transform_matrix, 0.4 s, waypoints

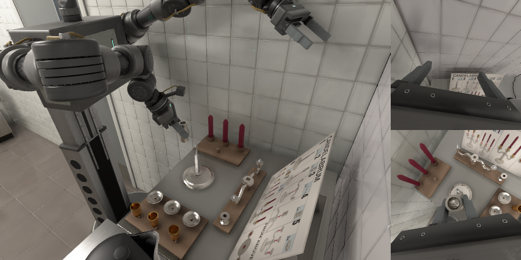R 485 -110 1094, 45 25 -86, 48 -88 0, 33. L 845 3 1371, 75 -40 -53, -46 -89 2, 110. Camera 742 -690 1507, -29 79 -54, 95 31 -5
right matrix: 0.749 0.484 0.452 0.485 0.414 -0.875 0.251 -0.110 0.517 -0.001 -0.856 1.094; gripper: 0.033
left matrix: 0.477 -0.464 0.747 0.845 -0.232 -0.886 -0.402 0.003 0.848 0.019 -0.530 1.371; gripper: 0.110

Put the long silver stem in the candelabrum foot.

right matrix: 0.749 0.484 0.452 0.520 0.414 -0.875 0.251 -0.098 0.517 -0.001 -0.856 1.081; gripper: 0.023
left matrix: 0.477 -0.463 0.746 0.845 -0.232 -0.886 -0.402 0.004 0.848 0.019 -0.530 1.371
